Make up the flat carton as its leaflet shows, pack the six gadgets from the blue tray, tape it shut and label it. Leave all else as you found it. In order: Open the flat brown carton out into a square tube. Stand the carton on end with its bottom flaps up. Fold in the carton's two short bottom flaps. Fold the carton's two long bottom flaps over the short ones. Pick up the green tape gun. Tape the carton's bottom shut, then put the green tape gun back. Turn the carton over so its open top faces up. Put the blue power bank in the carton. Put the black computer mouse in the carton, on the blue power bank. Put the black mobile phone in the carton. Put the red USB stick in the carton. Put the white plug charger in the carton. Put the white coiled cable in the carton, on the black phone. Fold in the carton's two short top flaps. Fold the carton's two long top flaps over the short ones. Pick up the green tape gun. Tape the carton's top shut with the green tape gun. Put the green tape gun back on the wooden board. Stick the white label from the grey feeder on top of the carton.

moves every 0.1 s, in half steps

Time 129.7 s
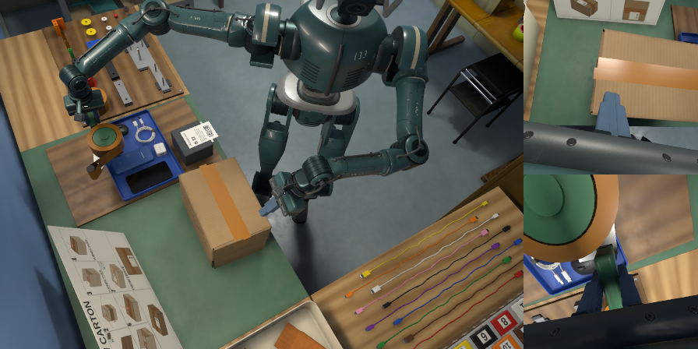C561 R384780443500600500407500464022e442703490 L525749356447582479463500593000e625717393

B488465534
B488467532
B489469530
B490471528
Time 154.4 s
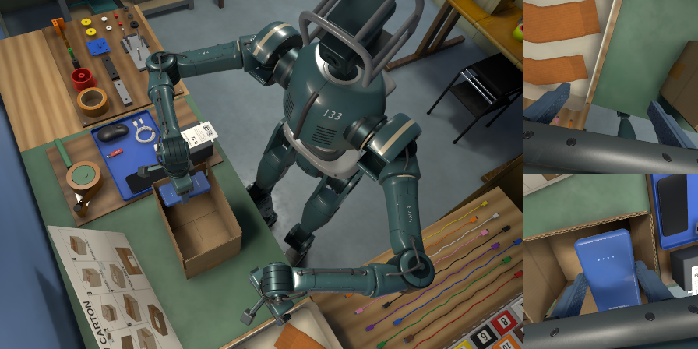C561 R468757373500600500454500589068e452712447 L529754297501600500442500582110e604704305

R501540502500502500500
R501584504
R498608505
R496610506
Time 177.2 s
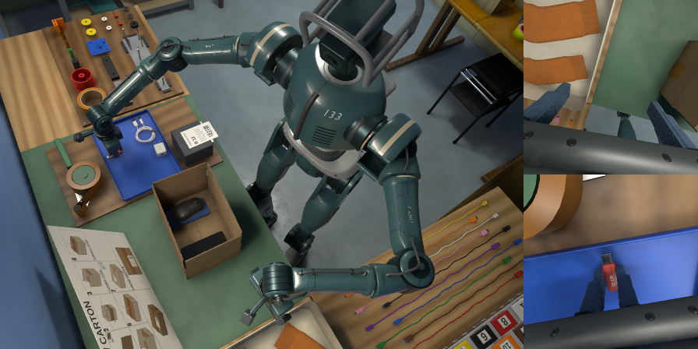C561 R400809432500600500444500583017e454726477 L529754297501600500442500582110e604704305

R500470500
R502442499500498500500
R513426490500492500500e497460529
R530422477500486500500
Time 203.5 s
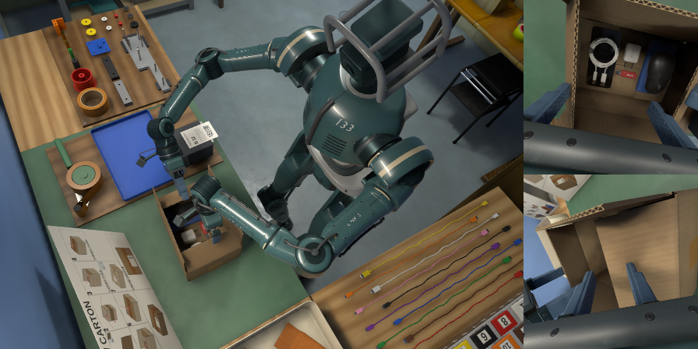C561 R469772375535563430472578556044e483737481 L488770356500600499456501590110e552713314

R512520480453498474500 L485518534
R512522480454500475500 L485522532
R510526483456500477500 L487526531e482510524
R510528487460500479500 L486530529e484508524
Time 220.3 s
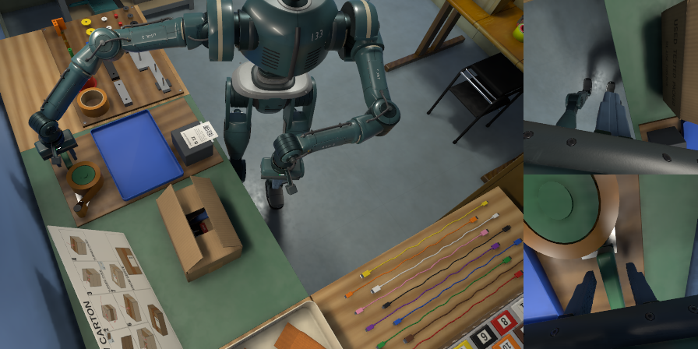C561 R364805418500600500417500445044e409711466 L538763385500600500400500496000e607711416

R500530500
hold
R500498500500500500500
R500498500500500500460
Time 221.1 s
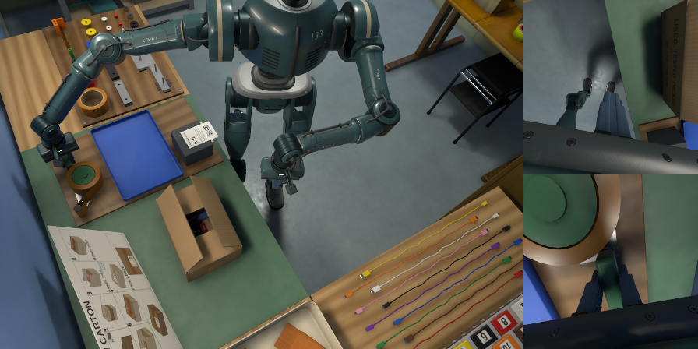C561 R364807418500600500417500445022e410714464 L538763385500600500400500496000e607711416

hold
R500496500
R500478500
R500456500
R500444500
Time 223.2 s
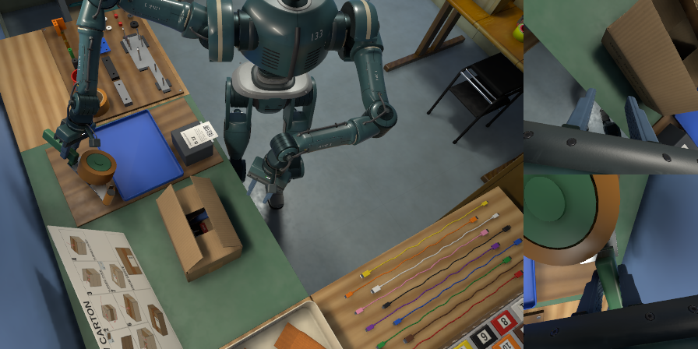C561 R376773407456584469459450423022e413673476 L522762373475594476410486541047e605714417

R541432467478468537500 L458496471476534516540
R540430465479468539500 L458496471476534516540e496512501
R542428464479466539500 L458496471476534516540e496510501
R544428465479466540500 L459496473476534516536
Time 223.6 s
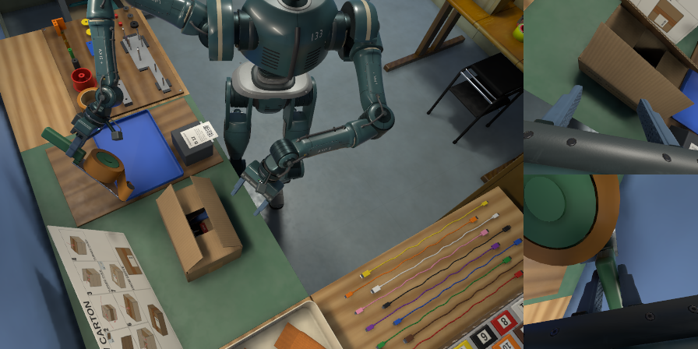C561 R385758400444563446496433426022e413672484 L513761367457585470425485565083e605716417

R544428465479466540500 L459494473474534517500
R546428464479466540500 L458494471474534517500
R547428466479466540500 L459496473476534516500
R549428467479466540500 L457494474476534516500
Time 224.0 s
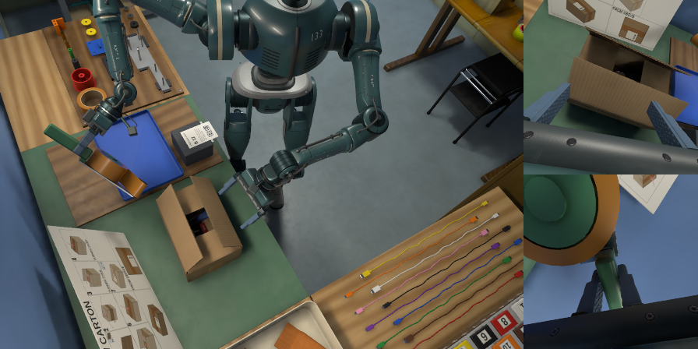C561 R395743392444535425535428440022e413673488 L504760361439573469446491584110e602721418

R550428469481466540500 L458494476474534517500
R550428469481468540500 L463494476476532516500
R550428469479468540500 L479496485485518510500
R549434472481468538500
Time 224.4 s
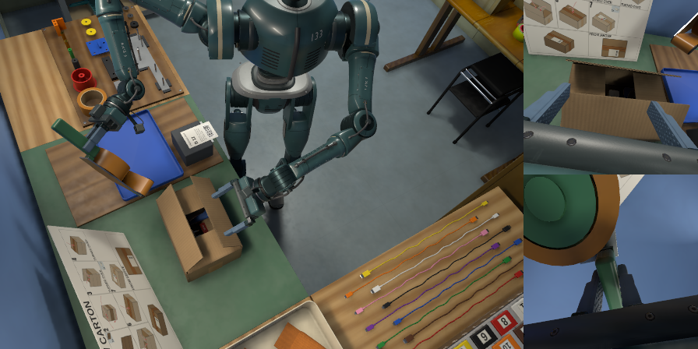C561 R405728385458509410568438462022e413673490 L496759357426562473466499594110e595726420

R533458485488480524500
R511484496 L501500502
R502496499498498501500
hold
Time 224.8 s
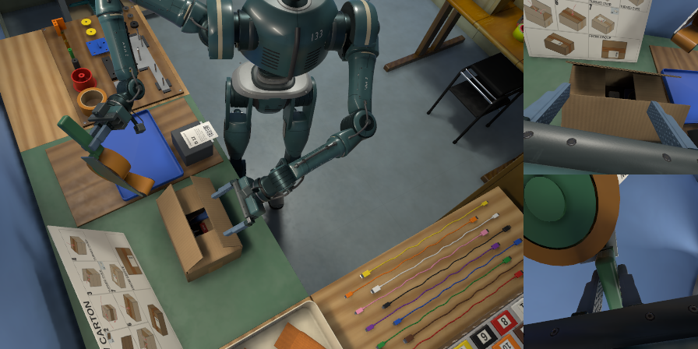C561 R409723383466500406578444472022e414674490 L496759357426561473466500594110e596726420

hold
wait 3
R501496502
hold
R501498502500500500500
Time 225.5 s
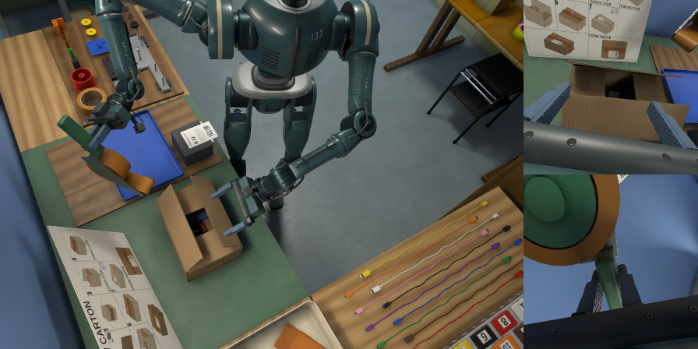C561 R409723384466500406578444472022e414673491 L496759357426561473466500594110e596726420

R500498500
hold
B501501499
B502503496
B504507492
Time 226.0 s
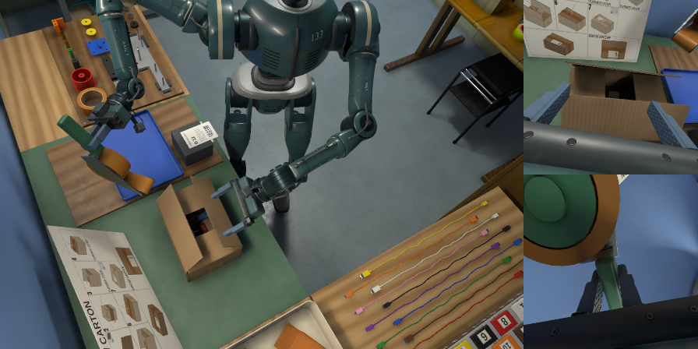C561 R409723384465500406578444471022e414673491 L496759357426561473466500594110e596726419

B506511488
B509514483
B511517479
B513520475
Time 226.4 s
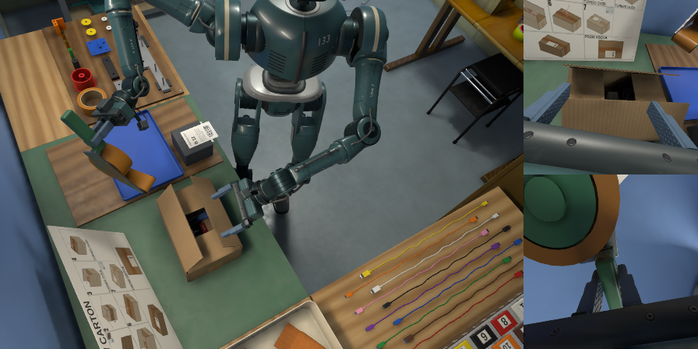C561 R410723388460500408576444467022e420673494 L495759356424561477471500596110e598726413

B515523472
B517526469
B519529466
B520531463
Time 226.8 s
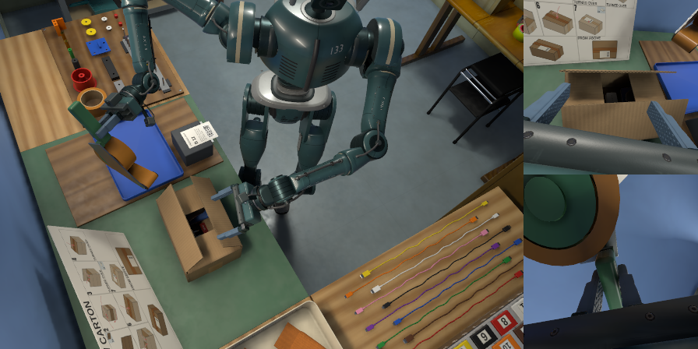C561 R412723395451500413572444460022e432673499 L494759355423561485481500598110e601726402

B522533460
B523534458
B524535457
R500498500 B524537456
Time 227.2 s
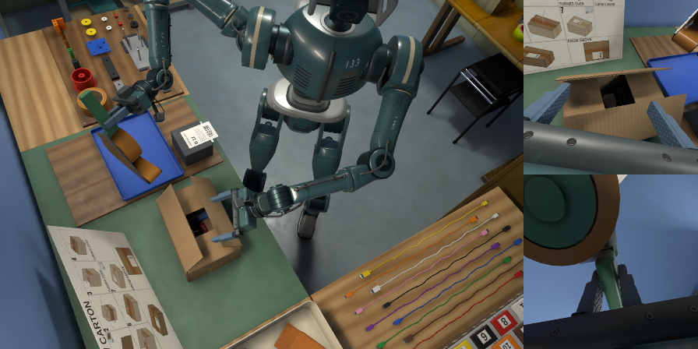C561 R416723403441500420567444451022e448673504 L491759353421561495493500600110e604726387

B525538454
B526538454
B526538454
B525538454
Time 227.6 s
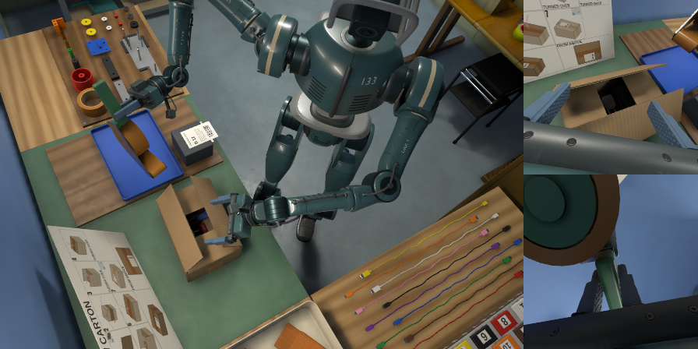C561 R421723412430500429559444442022e467673507 L489759352421561506507500600110e606726370

B525537454
B524536456
B524535457
B522533459
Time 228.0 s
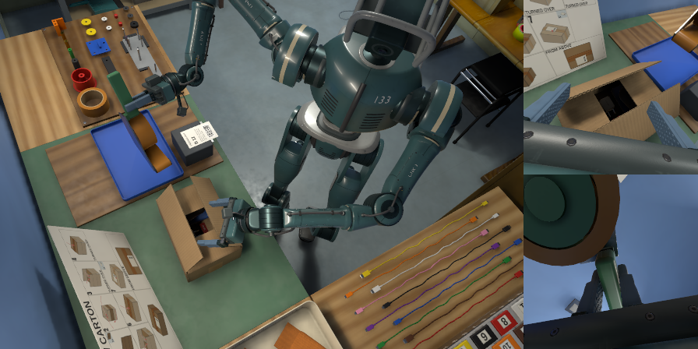C561 R427723420421500439551444434022e486673508 L486759351423561516521500598110e604726353

B521532461
B520530464
B518528467
B516525470
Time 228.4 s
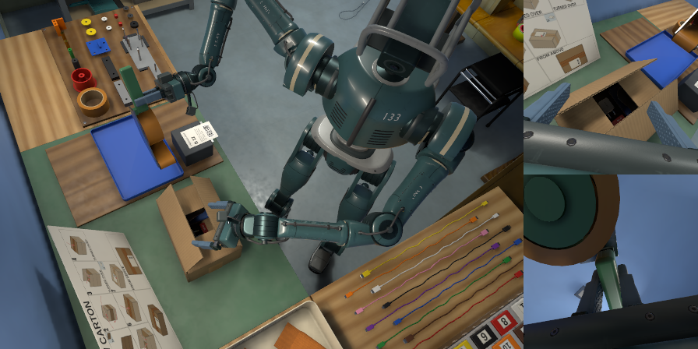C561 R433723425415500447544444429022e501673507 L484759350425561525531500595110e602726339

B514522473
B513519477
B510516481
B508513484
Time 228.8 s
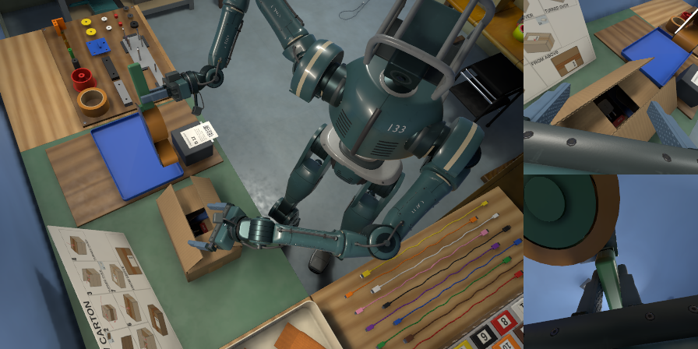C561 R436723428412500453539444427022e511673505 L483759350427561530537500593110e599726331

B506509488
B504506493
hold
hold
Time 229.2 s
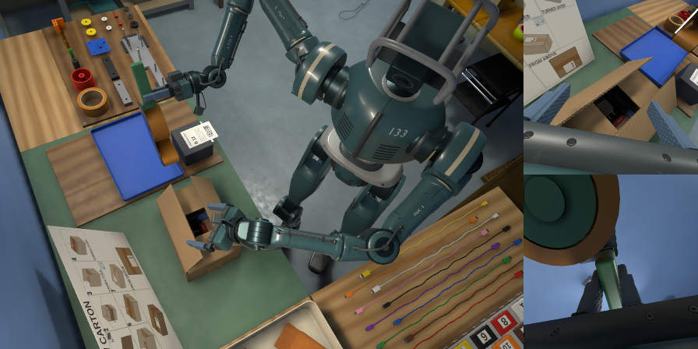C561 R437723429411500455537444426022e514673504 L482759350427561531539500592110e598726328

hold
hold
hold
hold
Re504512511
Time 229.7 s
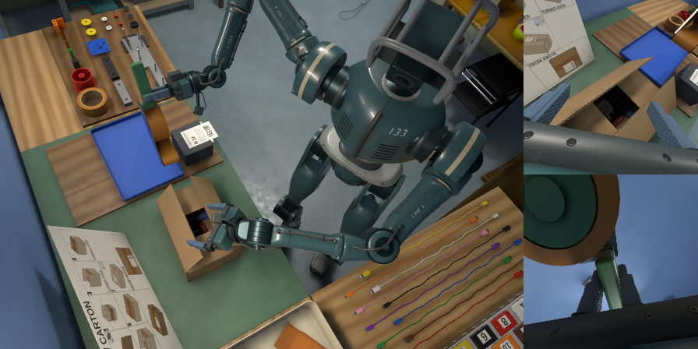C561 R437723429411500455537444426022e514673504 L482759350427561531539500592110e598726328

Re511526522
Re511532522
Re510532520
Re510532520
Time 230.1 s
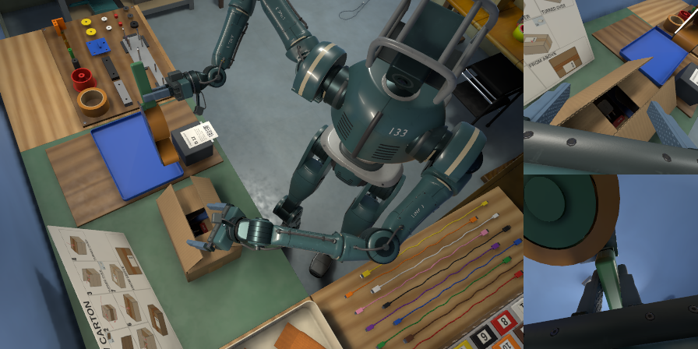C561 R437722429411500455538444426022e516679508 L482759350427561531539500592110e598726328

Re509532518
Re508530514
hold
hold
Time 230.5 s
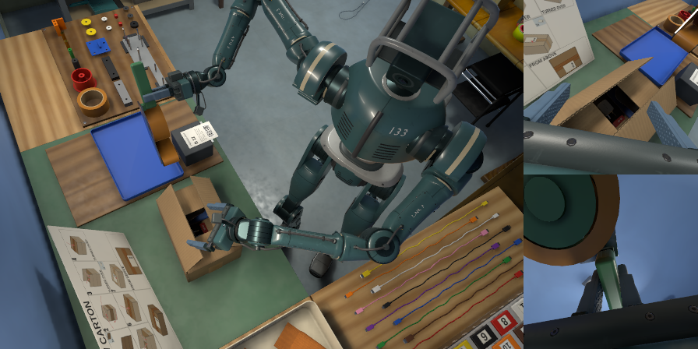C561 R437723429411500455538444426022e517685511 L482759350427561531539500592110e598726328

R506536498 L508536493
R510574494 L515568488500502500478
R512592491 L512576491
R512590491 L507566497500500500475
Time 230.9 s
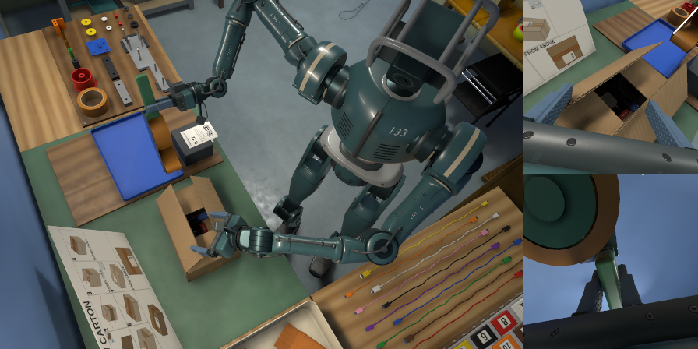C561 R439736428411500455538444426022e511689508 L484770348427561532540500592100e600732329

R512590493 L507562502
R512590493 L505564502499500498489
R512592491499502498500 L504558500
R512584491 L504546500
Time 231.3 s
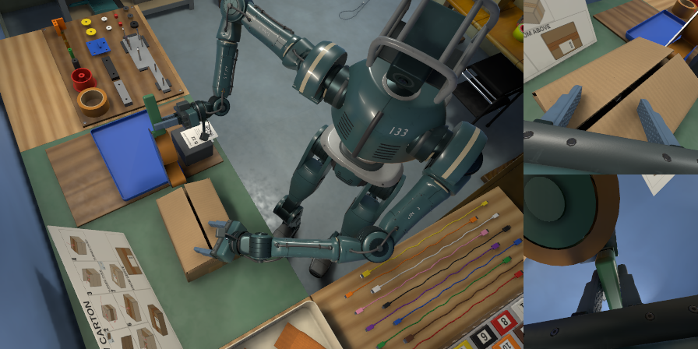C561 R441756426411500455537444426022e500699499 L485781349427560531539501592080e600738333

R512550487499500498500 L505542502
R512516480 L504538500
R511498478 L504530499
R510498477
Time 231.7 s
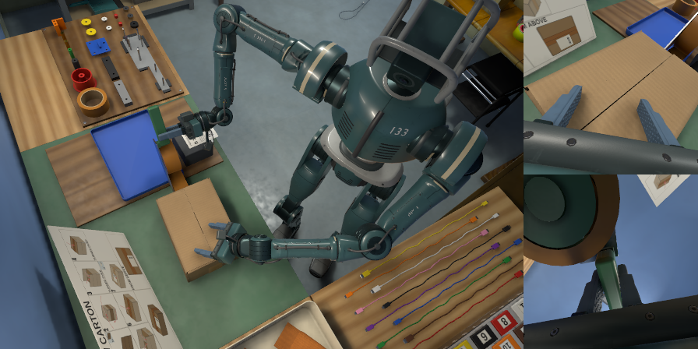C561 R444762423410500456537444425022e497703494 L485785349426560532540500592080e600740335

R504500483
hold
L506526498
hold
R502496493
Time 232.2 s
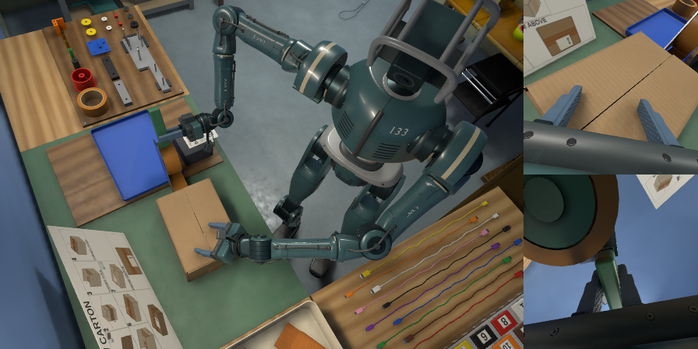C561 R444762421410500456537447424022e496704494 L485785349426559532540500592080e600740335

R501484491
R503470490
R503464490
R503464490 L505526496
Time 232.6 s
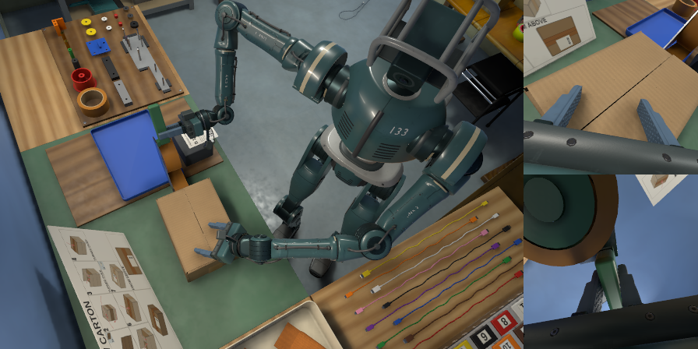C561 R445757421410500456537447424022e498702496 L485785349426559532540500592080e600740335

R502466488
R505464485495498498500
R510448472509498505500
R521432455525498514500e512494515
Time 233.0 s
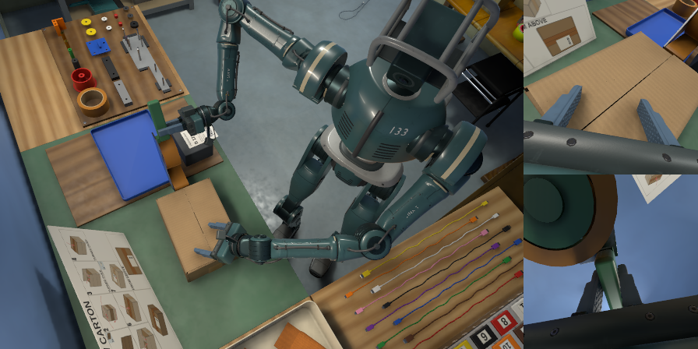C561 R446748418410500456539455420022e500698499 L485785349426559532540500592080e600740335

R529426439539500521500
R536428423546498525500
R542442410552498529500
R549458396556498532500
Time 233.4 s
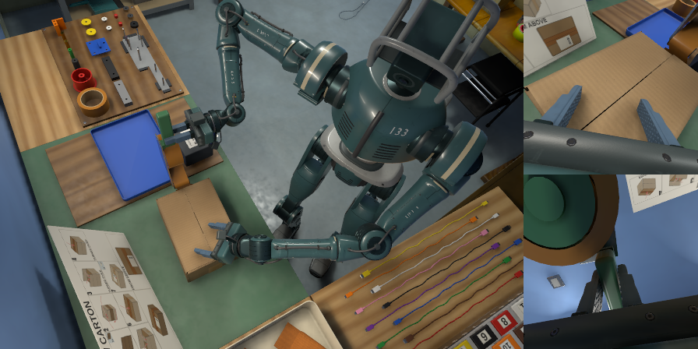C561 R455734401410500456544494411022e497701495 L485785349426559532540500592080e600740335

R553480389556500532500
R554498386555500530500
R552518391554498528500e459560374
R549532401549498526500e472548376
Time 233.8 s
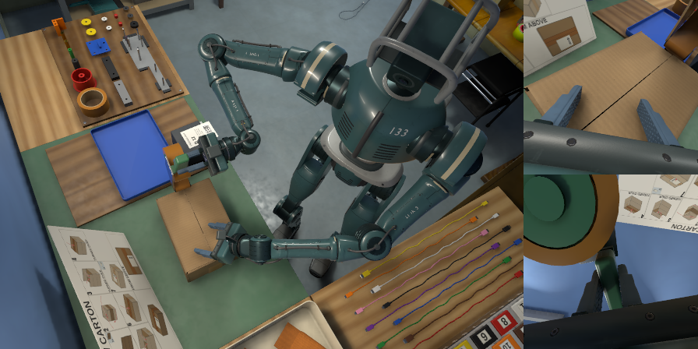C561 R466735377410500456541539418022e486715471 L485785349426559532540500592080e600741335

R541536415539498521500
R534534428530498516500
R528526441516498507500
R523516450
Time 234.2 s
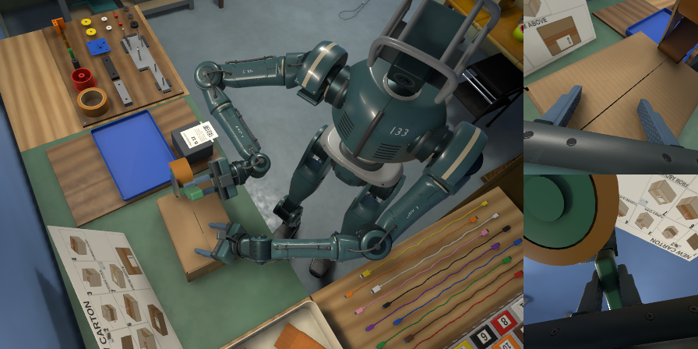C561 R474740363410499456535559427022e484722451 L485785349426559532540500592080e600740335

R522510453
R520508453
R512508470
hold
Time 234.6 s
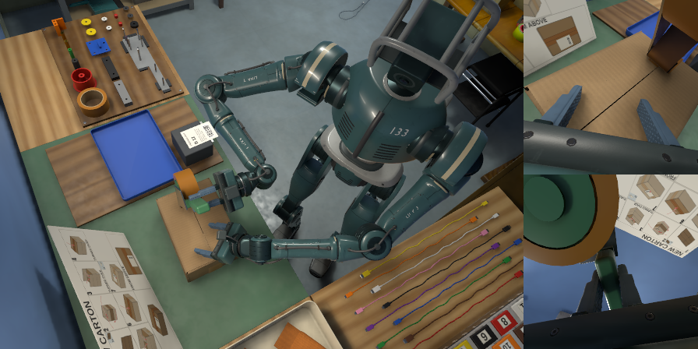C561 R478739355410499456535559427022e485725441 L485785349426559532540500592080e600740335

hold
hold
L507504495498496494460e506488483
L509484494498488494460e515480468
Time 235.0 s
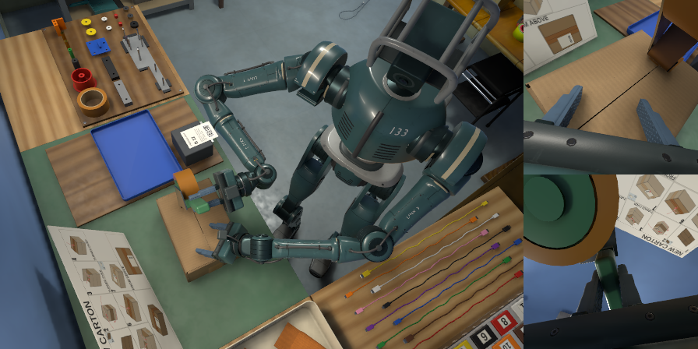C561 R478739355410499456535559427022e485725441 L486784348426561530538500593074e600740334

L511480496499474498460e527496470
L517486500499464503460e533514480
L522498500500458504460e536532494
L521498498500454506460
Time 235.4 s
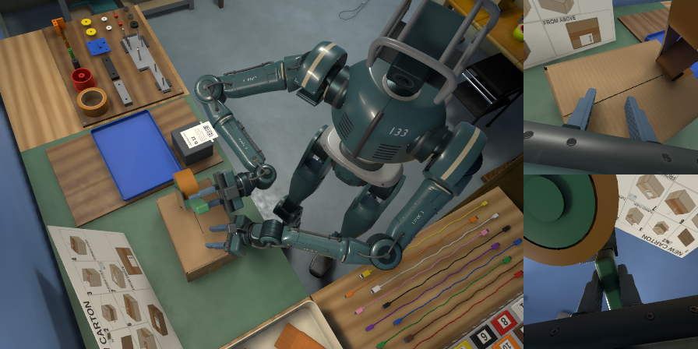C561 R477739355410499456535559427022e485725441 L490782349420559509512501599038e607742329

L523500493500450506460
L526498494500448506467
L528498495499444509500
L519500516495454521500
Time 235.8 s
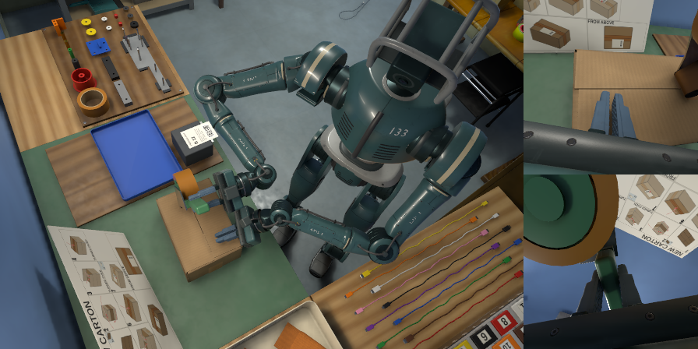C561 R477739355410499456535559427022e485725441 L495781348419553477473500596002e613756338

L506500547488470535500e518560577
L496500571482484546500e513548570
L492502583479492551500e503530557
R504510490 L493514569482498542500e498520548
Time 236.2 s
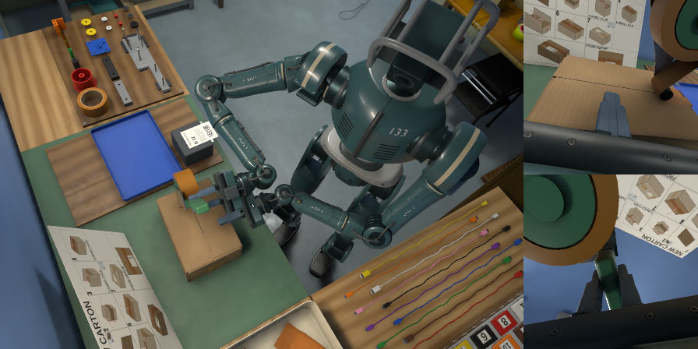C561 R477740355410499456535559427022e485725441 L495782364409521464463500593000e615766353

R512510471 L496530538490500523500e500514539
R523508454 L498534512
R528508446
R527508442 L502524495500500496500
